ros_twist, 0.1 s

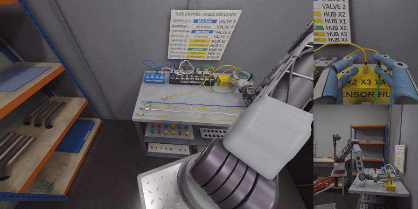R 746 -580 94, 92 -38 3, -38 -92 4, 35, tips 18 -26 147, 18 25 146, -18 29 146, -18 -26 146. Camera 287 166 500, 64 -20 -74, -30 -95 0

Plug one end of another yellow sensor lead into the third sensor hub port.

twist: {linear: {x: -0.147, y: 0.092, z: 0.038}, angular: {x: 0.83, y: 0.04, z: 0.17}}
gripper: {position: 0.034}
thumb: {thumb_x: 0.000, thumb_y: 0.000, thumb_z: 0.000}
index: {index_x: 0.000, index_y: 0.000, index_z: 0.000}
middle: {middle_x: 0.000, middle_y: -0.016, middle_z: 0.007}
ring: {ring_x: 0.000, ring_y: 0.000, ring_z: 0.000}
